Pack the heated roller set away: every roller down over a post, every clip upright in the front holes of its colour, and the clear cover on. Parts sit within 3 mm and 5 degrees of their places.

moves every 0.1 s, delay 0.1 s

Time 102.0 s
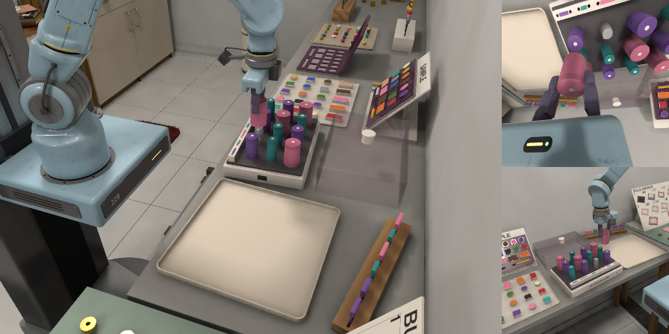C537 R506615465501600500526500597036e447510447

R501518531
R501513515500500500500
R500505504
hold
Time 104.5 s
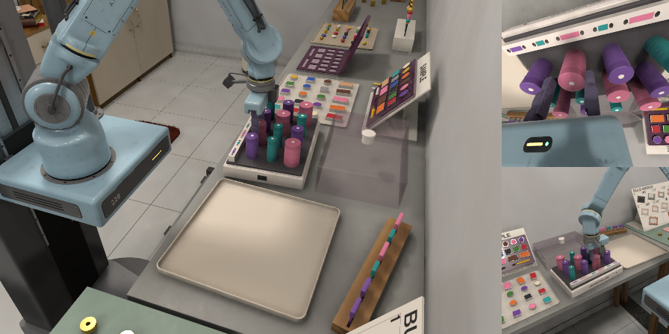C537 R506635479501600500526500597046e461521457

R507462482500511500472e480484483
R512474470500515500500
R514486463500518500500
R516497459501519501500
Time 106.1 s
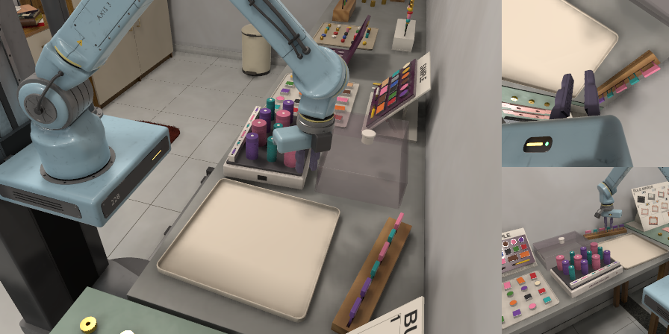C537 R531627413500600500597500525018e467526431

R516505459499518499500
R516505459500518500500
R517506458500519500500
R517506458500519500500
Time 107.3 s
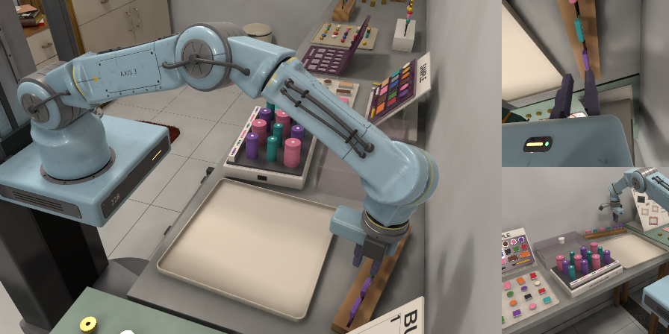C537 R551641362500600500585500447018e486563405

hold
hold
hold
R501507500
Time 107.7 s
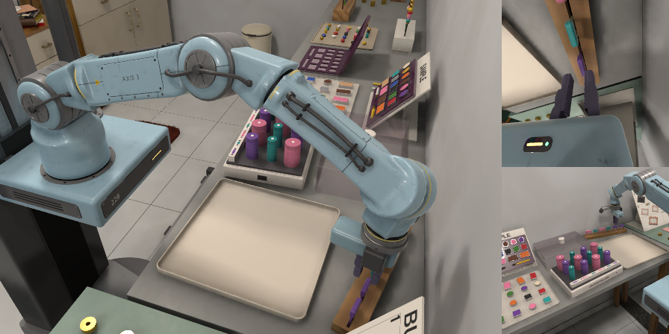C537 R552644361501600499584499446018e487567404

R501513500
R501516499501500501500
R499514500501500501482
R499510501500500500500
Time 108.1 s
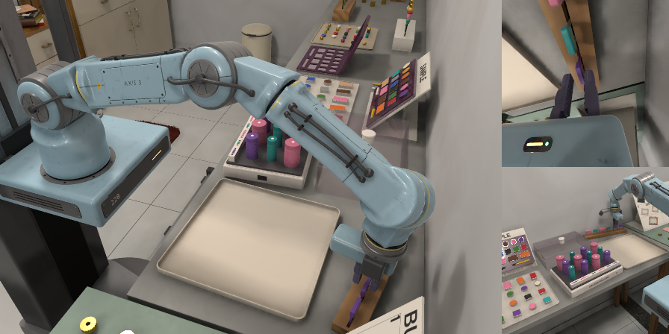C537 R552649361500600500584500446018e488570403

R499504501
hold
hold
R500482500
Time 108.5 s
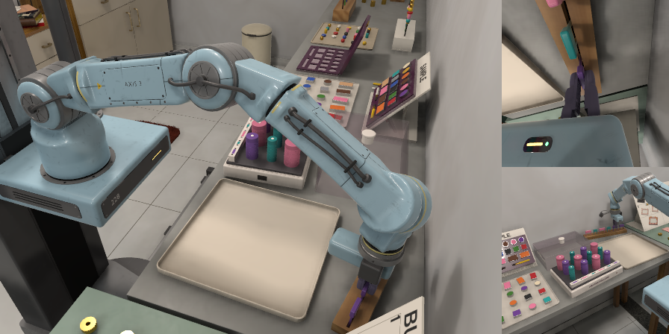C537 R552651361500600500584500446007e488571403

R498465503
R490465515500498500500
R482477528500496500500
R476485539500496500500
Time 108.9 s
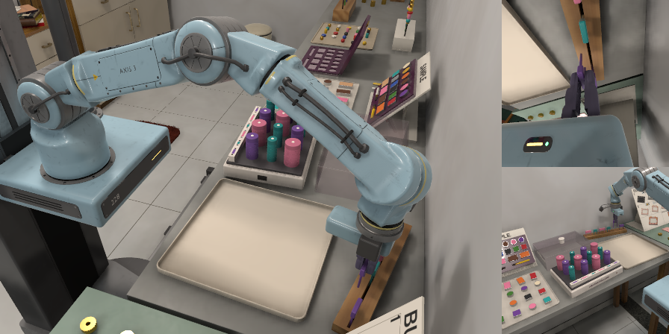C537 R549639365500600500585499448006e485562406

R472492545500496500500e483455527
R470496548500496501500
R470497548501496501500
R470497547501496500500
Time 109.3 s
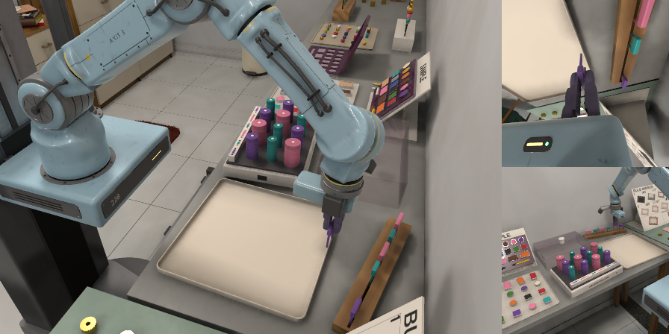C537 R537636385501600500588499453006e478542418

R470497546500496500500
R470496548500496501500
R470496548500496501500
R471497546500496500500
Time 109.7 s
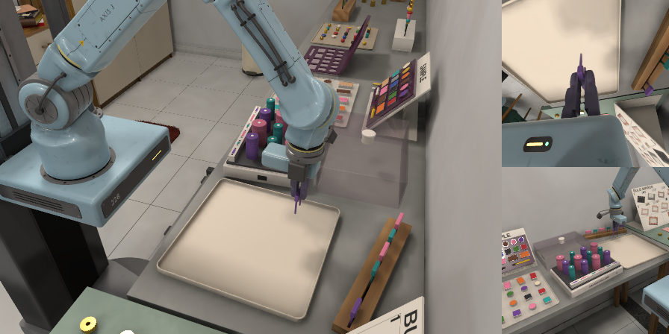C537 R523634406501600500591499459006e470529430

R470497547500496500500
R470496547501496501500
R471496547501496501500
R471497547500496500500
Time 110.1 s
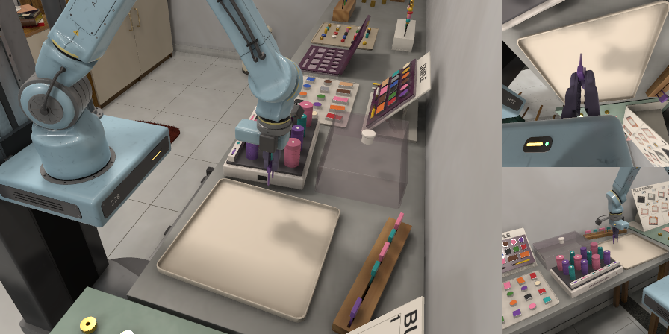C537 R510633426501600500593499464006e461520441

R470497548500496500500
R470497548500496500500
R471497546500496500500
R475502540500496500500
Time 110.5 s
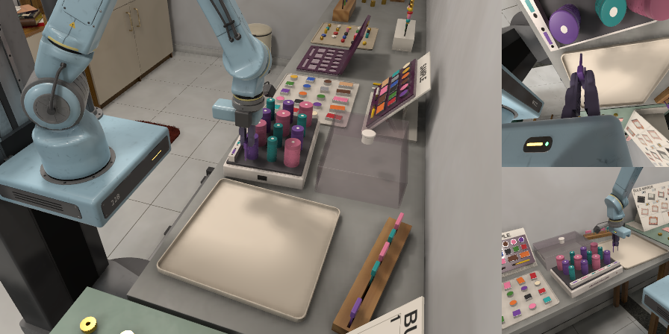C537 R497632448501600500596499470006e452514452

R480507531500497500500
R489507518
R496503507501499501500
hold
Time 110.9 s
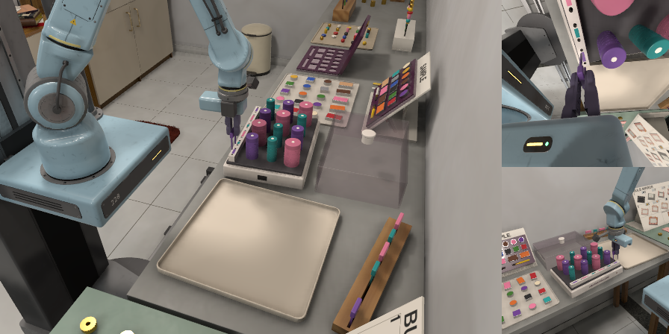C537 R490634459501600500597499474006e448512459

R500500499500500500500
hold
hold
R500505499
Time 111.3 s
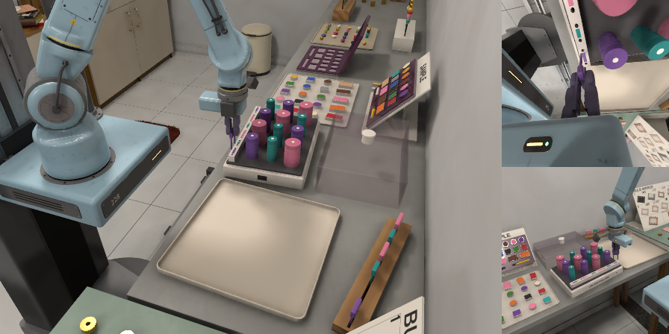C537 R490634459501600500597499474006e448512459

R500511498
R500512498
R500508499
R500504500
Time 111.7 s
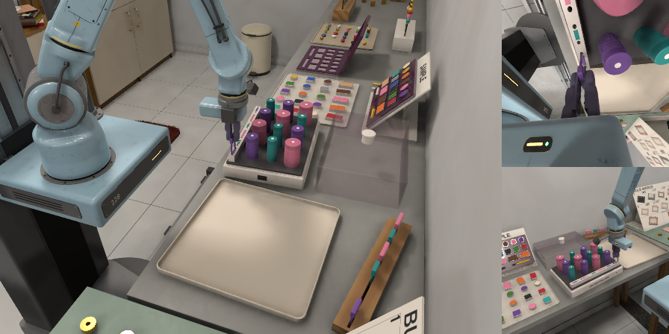C537 R490637459501600500597499474006e451514459

hold
hold
R500501500499500500500
hold
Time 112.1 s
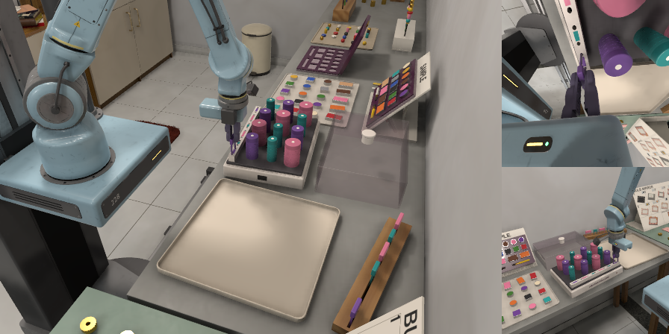C537 R490638459501600500597499474006e452514459

hold
R500506500
R500511500
R500514499
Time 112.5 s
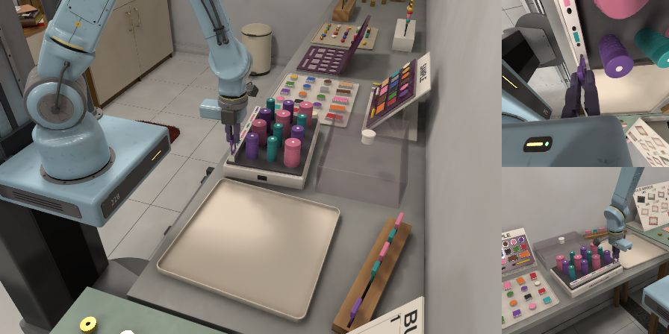C537 R490639459501600500597499474006e452515460

R499515499
R499511499
R499509499
R499505499
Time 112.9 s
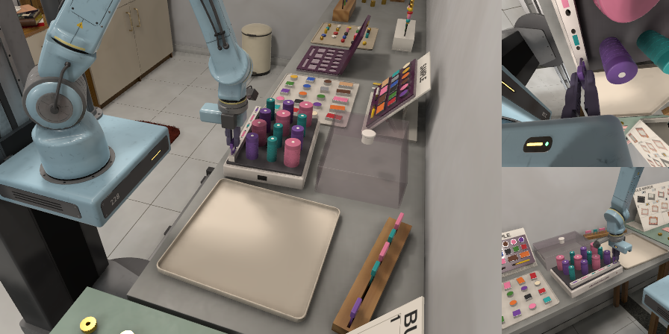C537 R490641459501600500597499474006e455516460

R499501499
R499500499
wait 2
R500499499500500500512
hold
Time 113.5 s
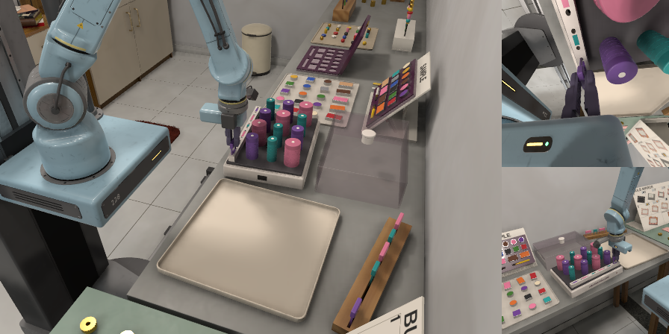C537 R490641459501600500597499474006e454516460

hold
hold
hold
hold
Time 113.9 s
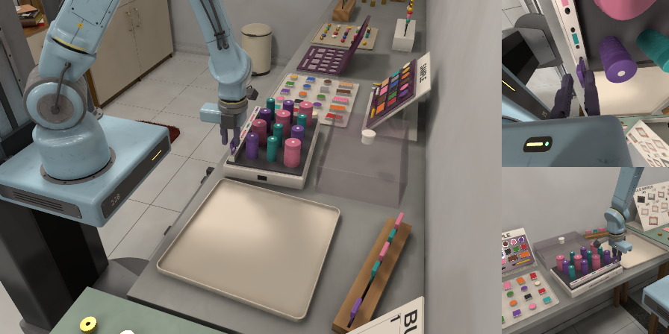C537 R490641458502600500597499474019e454516459

R501483500
R504465498e473482494
R510454492
R518456484
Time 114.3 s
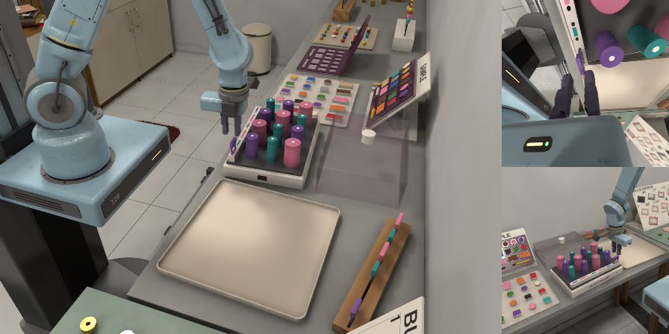C537 R491631458502600500597498474019e448512458

R528467477500502500500
R536479471500504500500
R541491467500505500500
R542500465499505500500
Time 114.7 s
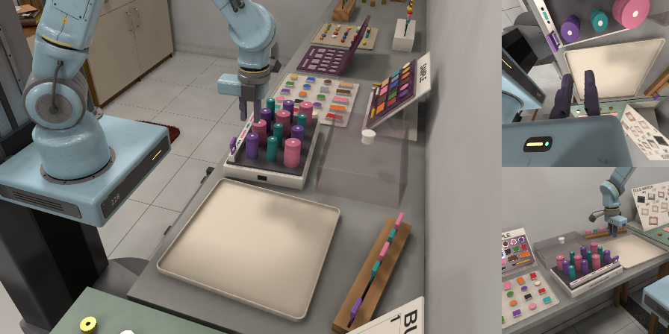C537 R505618447502600500596498470019e444509453

R541507465499505500500
R542511466500505499500
R542514466500504499500
R540516467500504499500
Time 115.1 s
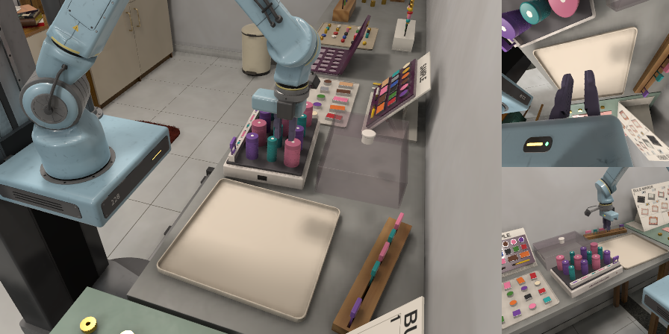C537 R523621431502600499593498463019e458517448

R540517467500505499500
R541517466499505499500
R540517467499504499500
R540517468500504499500
